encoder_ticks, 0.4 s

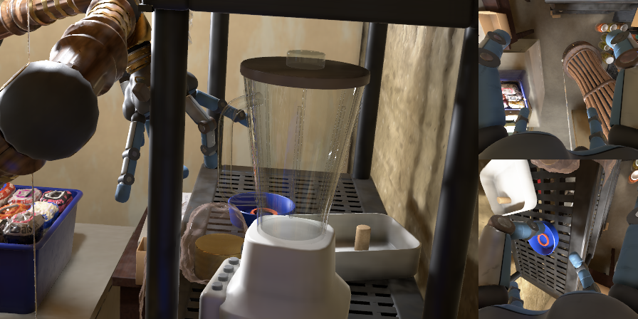R joints 83 121 -57 122 -77 105 135, 521 -431 113, 28 -44 -85, 6 90 -44, 70, tips 0 -45 177, 146 0 157, 0 45 178, -146 0 158. L joints 17 117 -74 88 -62 105 -11, 585 -64 87, 0 0 -100, 0 -100 0, 195, tips 0 110 179, 110 0 179, 0 -110 179, -110 0 179. Torso joints 404. Camera -194 -1300 462, 66 70 -29, 74 -67 6
2994,3430,1399,3440,1174,3247,3587,70,0,-45,177,146,0,157,0,45,178,-146,0,158,2241,3383,1209,3049,1339,3247,1921,195,0,110,179,110,0,179,0,-110,179,-110,0,179,404

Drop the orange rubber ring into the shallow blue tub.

done
